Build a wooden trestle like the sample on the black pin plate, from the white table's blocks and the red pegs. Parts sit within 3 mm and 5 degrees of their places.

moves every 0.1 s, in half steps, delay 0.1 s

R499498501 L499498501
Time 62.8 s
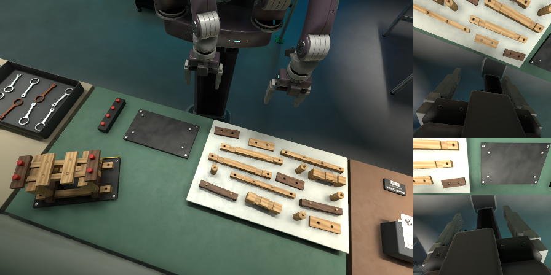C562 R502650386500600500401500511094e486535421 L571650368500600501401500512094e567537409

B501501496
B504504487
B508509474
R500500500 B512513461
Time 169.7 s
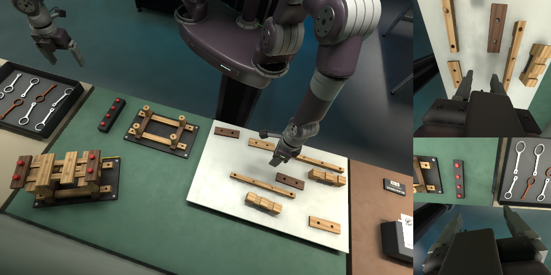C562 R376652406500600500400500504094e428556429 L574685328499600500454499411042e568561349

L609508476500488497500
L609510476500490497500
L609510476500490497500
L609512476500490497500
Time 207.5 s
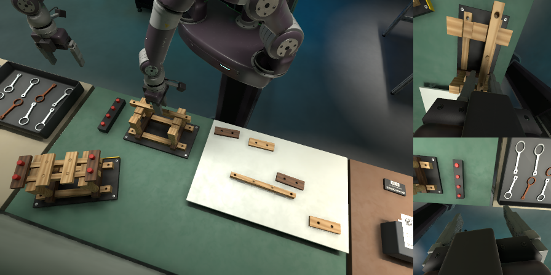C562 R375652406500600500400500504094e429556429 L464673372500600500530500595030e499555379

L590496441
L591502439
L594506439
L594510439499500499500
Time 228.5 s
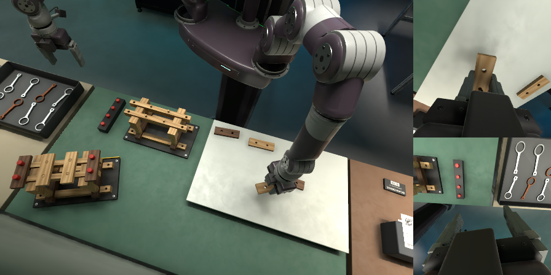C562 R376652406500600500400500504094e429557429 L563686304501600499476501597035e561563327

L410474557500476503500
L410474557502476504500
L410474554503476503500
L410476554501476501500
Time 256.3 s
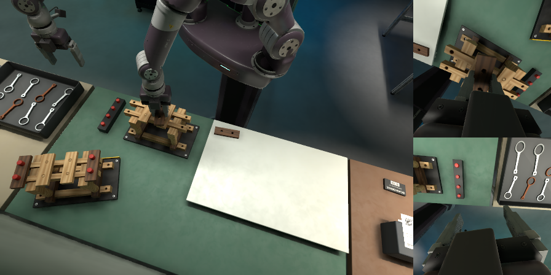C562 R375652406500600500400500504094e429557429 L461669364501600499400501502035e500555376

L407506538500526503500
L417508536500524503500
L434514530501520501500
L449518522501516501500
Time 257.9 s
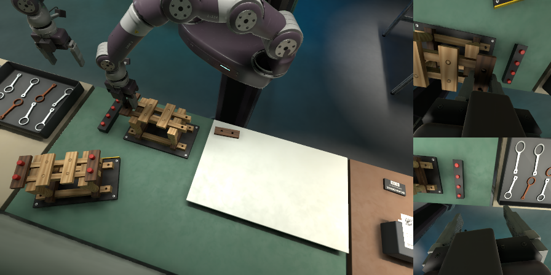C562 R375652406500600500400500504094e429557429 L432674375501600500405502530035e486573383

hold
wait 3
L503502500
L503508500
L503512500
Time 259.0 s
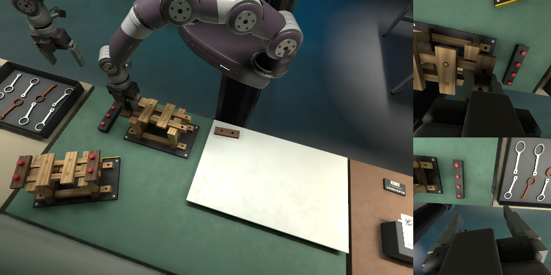C562 R375652406500600500400500504094e429557429 L433676375500600500404501529035e486575383

hold
hold
L501498501500500500515
L501498501500500500513
L504498501
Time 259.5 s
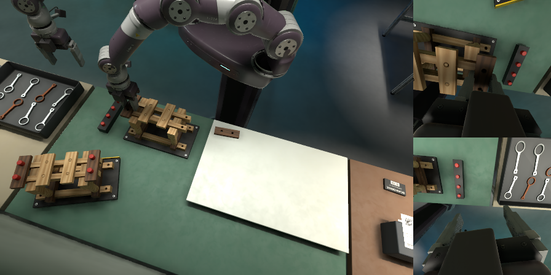C562 R375652406500600500400500504094e429557429 L433676375501600500404501529035e485575383

hold
L506492500
L506480500
L514470499500494500500
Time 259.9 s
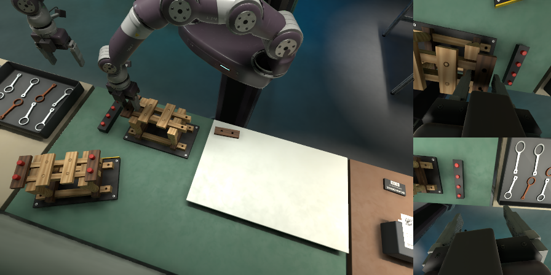C562 R375652406500600500400500504094e429557429 L433676375501600500404501529048e486575383

L528464498500486503500
L546468496500478503500
L563480492500470500500
L573490490501466499500
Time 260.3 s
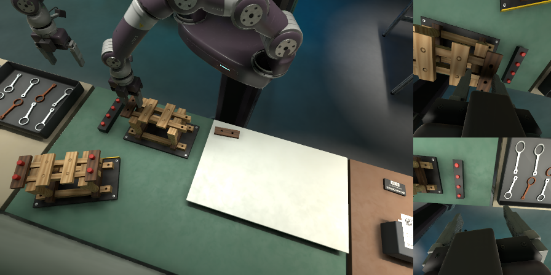C562 R375652406500600500400500504094e429557429 L438670375499600500402500520048e490566383

L577494491501464499500
L579496492500462500500
L579496492500462500500
L580494491500464497500
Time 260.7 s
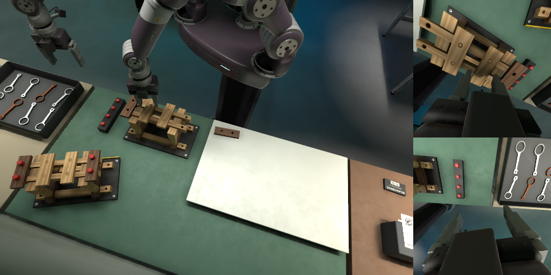C562 R376652406500600500400500504094e429557429 L454668373499600500400499493048e497557381

L580494491500464497500
L579496492500462500500
L579496492500462500500
Re500502500 L579496492500464497500e523474489
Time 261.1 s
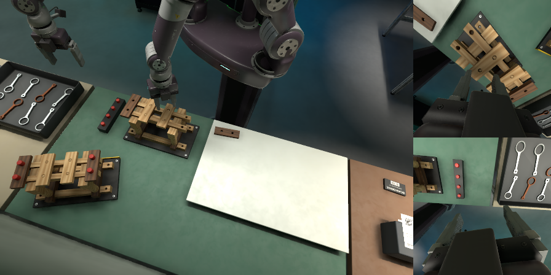C562 R376652406500600500400500504094e429557429 L469667372499600500405499469048e505550380

L579498489500464497500
L577502491501462499500
L579506492500462500500
L579512489499464499500
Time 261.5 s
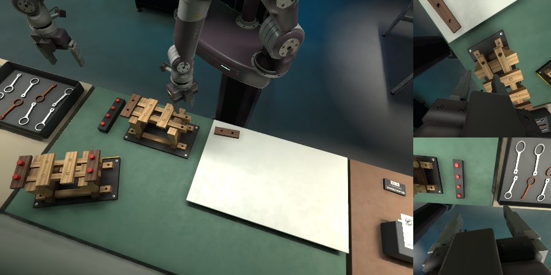C562 R375652406500600500400500504094e429557429 L487667370500600500419500441048e511545377

L580520491500464497500
L579534492501464499500
L577552491500464500500
L579564489500464500500
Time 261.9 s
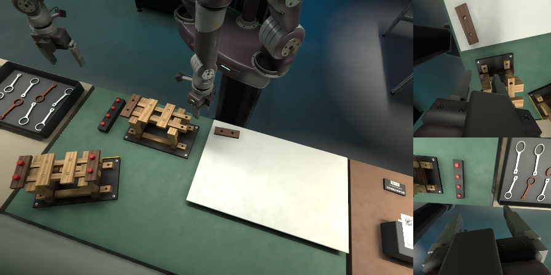C562 R376652406500600500400500504094e429557429 L504672368500600500439500421048e513546373

L579572489500464500500
L576572492497464500500e479586433
L570568493497468500500
L561558495499474499500
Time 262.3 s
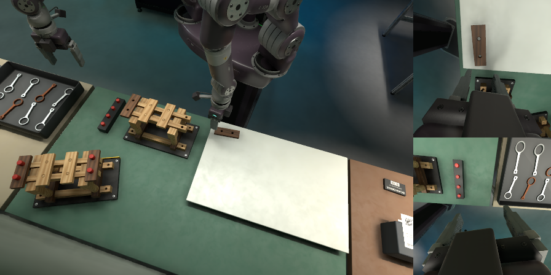C562 R375652406500600500400500504094e429557429 L520687367500600500463500407048e509562359

L549548495500478500500
L537534498499484501500
L523520499499490501500
L511510499
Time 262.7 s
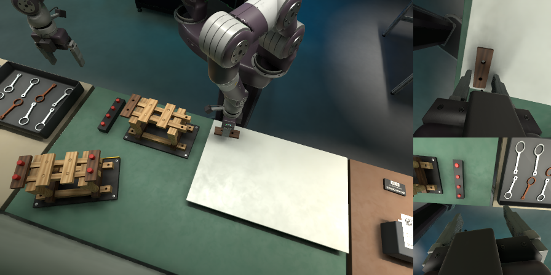C562 R376652406500600500400500504094e429557429 L530698366500600501479500402048e512576348

L506504500
hold
hold
hold
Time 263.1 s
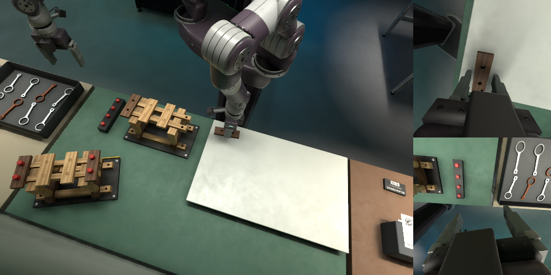C562 R376652406500600500400500504094e429557429 L532699365499600500481500402048e513578346

hold
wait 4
L503506503500498500500
L503514503
L501518501
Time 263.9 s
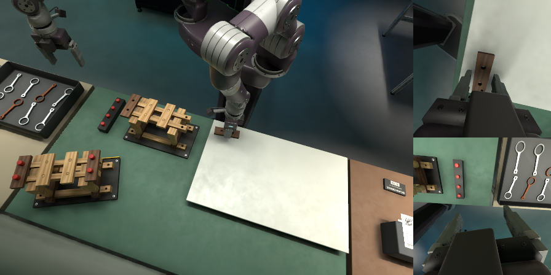C562 R376652406500600500400500504094e429557429 L532700366500600500482500402048e513579346

L503518500
L503514500
L503508500
hold
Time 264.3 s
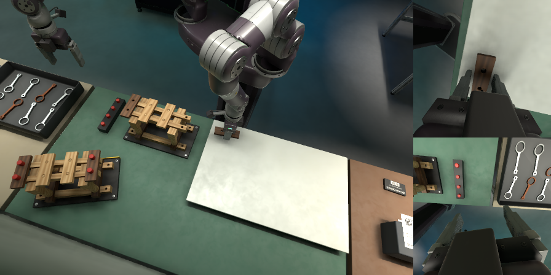C562 R376652406500600500400500504094e429557429 L532704366500600500482500402048e512583346

L501500501
L501500501500500500480
hold
hold
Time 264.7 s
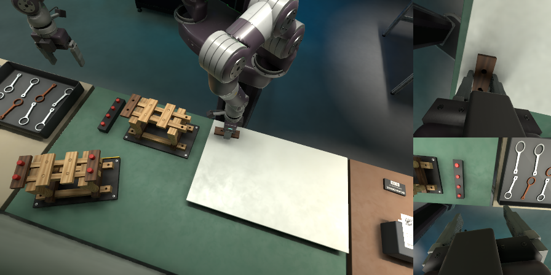C562 R376652406500600500400500504094e429557429 L532704366500600500482500402035e512584346

hold
L501496499
L500488500500502500491
L497476500500506500500
L489464501500514500500
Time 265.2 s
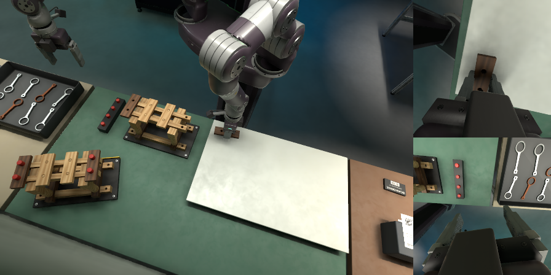C562 R376652406500600500400500504094e429557429 L531703366500600500481500402035e512583346

L480456498500522500500
L473456497500530500500
L470462498500534500500
L469466496500536500500
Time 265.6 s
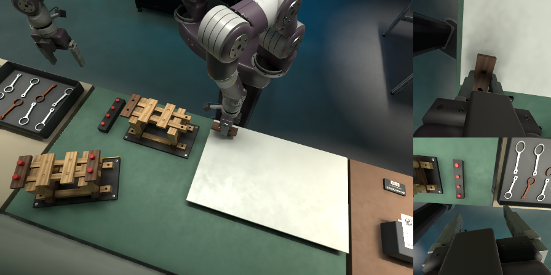C562 R376652406500600500400500504094e429557429 L527695365500600500466500406035e511572351

L467466495500536500500
L467466498500536500500
L467468498500536500500
L469468496500536500500
